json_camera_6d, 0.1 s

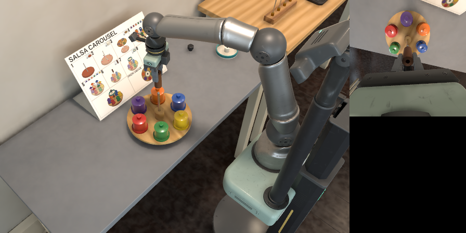R -63 -149 1300, 0 63 78, 37 -72 58, 26. Base. Camera 1203, 0 -63 -78
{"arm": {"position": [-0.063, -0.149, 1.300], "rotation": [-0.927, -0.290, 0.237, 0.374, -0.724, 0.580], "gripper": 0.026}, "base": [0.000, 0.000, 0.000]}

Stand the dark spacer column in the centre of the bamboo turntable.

{"arm": {"position": [-0.063, -0.134, 1.318], "rotation": [-0.927, -0.292, 0.233, 0.374, -0.722, 0.581], "gripper": 0.015}, "base": [0.000, 0.000, 0.000]}
